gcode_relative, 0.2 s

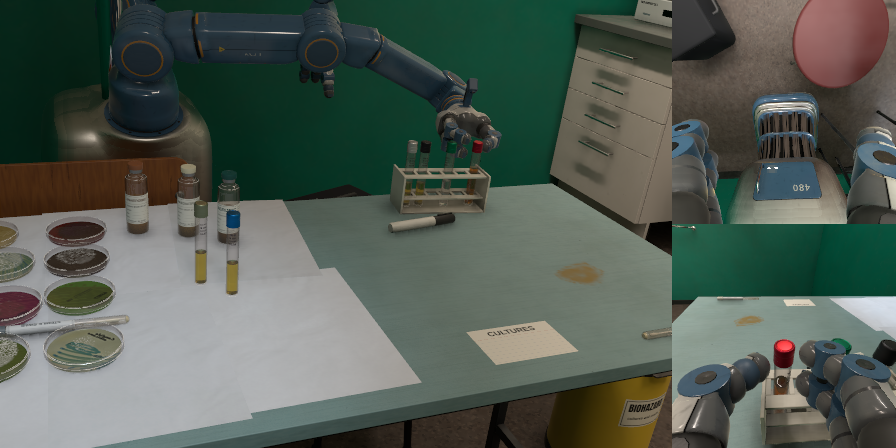R 601 -470 119, -21 -95 -21, -98 22 1, 22, tips 0 -23 116, 15 21 117, -15 21 117. L 448 -7 125, 0 0 -100, 0 -100 0, 115, tips 0 72 116, 15 -71 117, -15 -71 117. Camera -113 -1577 513, 34 84 -41, 94 -34 8

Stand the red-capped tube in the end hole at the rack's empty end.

T1 G91 G1 X5.8 Y27.3 Z32.9 A0.0 B0.0 C0.0 S27.2
T1 M100 (thumb) 0.0 -4.1 0.0
T1 M100 (index) 0.1 3.6 -0.1
T1 M100 (middle) 0.0 3.8 -0.1
